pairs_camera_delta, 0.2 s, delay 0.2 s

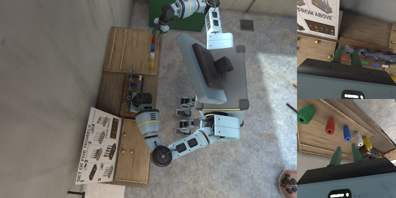R 55 -459 1310, -34 53 78, 64 73 -23, 32. L -132 44 1131, -51 21 83, 10 -95 31, 25. Base. Camera 1282, 2 -31 -95

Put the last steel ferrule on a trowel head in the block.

R: position x=+0 y=+0 z=+0 | L: position x=+0 y=+6 z=+16 grip=-25 | base forward=+0 left=+0 turn_left=+0.0
